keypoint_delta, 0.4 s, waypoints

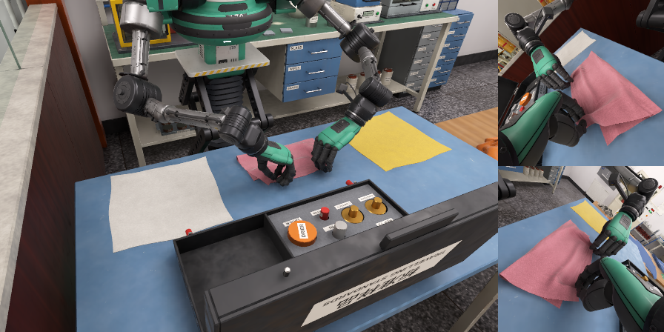R 65 534 644, 2 100 1, 90 -2 43, 0, tips 17 50 117, 21 56 123, 4 60 123, -12 61 122, -27 62 109. L 215 533 712, -2 100 -2, 90 2 43, 0, tips 17 -46 118, 21 -59 123, 4 -62 123, -12 -63 121, -28 -65 109. Base. Camera 546, 0 61 79, 100 -1 0

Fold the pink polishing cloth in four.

R502504501500499501500499501t499484507i500505503m500502503r500497500l499498500 L498503498498500501498500501t501484493i499514495m501507498r500504500l500504500 B501500500
